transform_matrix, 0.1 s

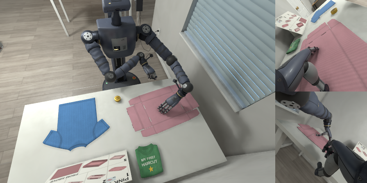R 380 225 806, 43 14 -89, 85 28 46, 24, tips 17 20 106, 16 74 108, 6 43 74, -10 40 66, -22 39 60. L 641 263 780, 1 -3 -100, -28 96 -3, 96, tips 15 37 107, 27 -128 111, 4 -135 113, -16 -129 111, -36 -120 89. Base. Camera 987 -128 1677, -50 18 -85, 27 96 5
right matrix: -0.310 0.846 0.433 0.380 0.951 0.277 0.140 0.225 -0.001 0.455 -0.890 0.806; gripper: 0.024; thumb: 0.017 0.020 0.106; index: 0.016 0.074 0.108; middle: 0.006 0.043 0.074; ring: -0.010 0.040 0.066; little: -0.022 0.039 0.060
left matrix: -0.960 -0.280 0.008 0.641 -0.280 0.960 -0.028 0.263 0.000 -0.029 -1.000 0.780; gripper: 0.096; thumb: 0.015 0.037 0.107; index: 0.027 -0.128 0.111; middle: 0.004 -0.135 0.113; ring: -0.016 -0.129 0.111; little: -0.036 -0.120 0.089
base: 0.000 0.000 0.000

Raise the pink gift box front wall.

right matrix: -0.311 0.847 0.432 0.381 0.951 0.277 0.141 0.225 -0.001 0.454 -0.891 0.806; little: -0.021 0.039 0.060
left matrix: -0.961 -0.277 -0.009 0.640 -0.277 0.961 -0.002 0.263 0.009 0.000 -1.000 0.774; thumb: 0.015 0.036 0.106; index: 0.020 -0.141 0.099; middle: 0.003 -0.149 0.102; ring: -0.016 -0.136 0.106; little: -0.037 -0.122 0.087
